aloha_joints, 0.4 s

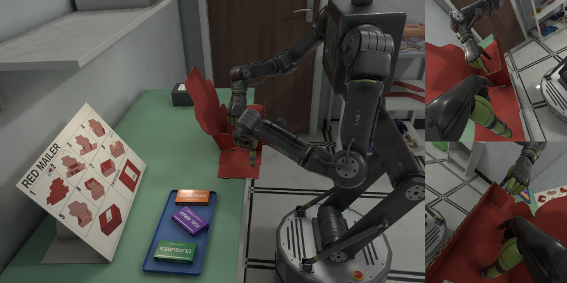R joints 35 29 -52 100 66 -69 -37, 404 -34 834, 1 0 -100, 7 100 0, 67, tips 16 -10 123, 16 101 125, 6 44 74, -10 40 66, -22 39 60. L joints 11 41 -21 114 73 -76 -46, 363 165 856, 1 -7 -100, -20 98 -7, 72, tips 15 13 123, 15 -105 124, 6 -44 74, -10 -40 66, -22 -39 60. Torso joints 462. Base. Camera 308 1133 1517, 16 -83 -53, -99 -13 -8
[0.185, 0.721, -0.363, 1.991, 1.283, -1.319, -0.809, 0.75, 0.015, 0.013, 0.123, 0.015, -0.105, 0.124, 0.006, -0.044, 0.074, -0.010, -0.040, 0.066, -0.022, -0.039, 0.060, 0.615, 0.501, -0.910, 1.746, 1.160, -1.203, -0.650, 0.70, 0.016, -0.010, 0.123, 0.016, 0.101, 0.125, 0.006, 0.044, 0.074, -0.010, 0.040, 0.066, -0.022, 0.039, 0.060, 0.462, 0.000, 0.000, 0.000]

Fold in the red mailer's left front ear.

[0.227, 0.652, -0.437, 1.986, 1.271, -1.371, -0.699, 0.75, 0.016, 0.013, 0.123, 0.015, -0.106, 0.123, 0.006, -0.043, 0.075, -0.010, -0.040, 0.066, -0.021, -0.039, 0.060, 0.613, 0.498, -0.922, 1.734, 1.146, -1.209, -0.649, 0.55, 0.016, -0.008, 0.123, 0.017, 0.091, 0.127, 0.006, 0.044, 0.074, -0.010, 0.040, 0.066, -0.021, 0.039, 0.060, 0.462, 0.000, 0.000, 0.000]
